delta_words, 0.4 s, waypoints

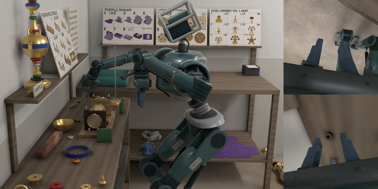R -366 620 2346, -43 90 1, 90 43 -2, 38. L 0 470 1622, 1 100 0, -22 0 97, 32. Base. Camera 1420, 0 25 97, 100 -1 0

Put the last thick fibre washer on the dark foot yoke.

R left 29 down 33 near 10 tipnear 1 tipright 21 L right 0 B500500500
